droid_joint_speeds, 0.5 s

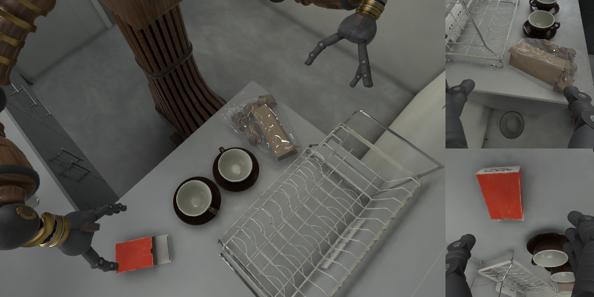R joints 7 66 84 -103 82 27, 514 -581 152, 24 18 -95, -83 55 -11, 120, tips 0 -70 145, 23 69 147, 0 68 147, -23 68 146. L joints 32 12 88 63 -103 23, 620 142 216, 11 -76 -64, -99 -9 -7, 119, tips 0 69 145, 23 -98 133, 0 -68 147, -23 -103 129. Torso joints 777. Camera 754 -364 781, -31 21 -93, 70 71 -7

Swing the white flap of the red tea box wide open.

done
